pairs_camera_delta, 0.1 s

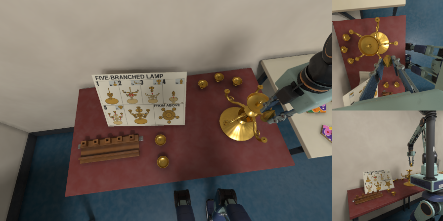R 333 10 502, 9 40 91, 31 85 -41, 29. Base. Camera 814, -4 -42 -90

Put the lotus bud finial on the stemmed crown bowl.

position x=+21 y=-41 z=+36 rotation rx=-0.8 ry=-6.6 rz=-11.8 grip=-28
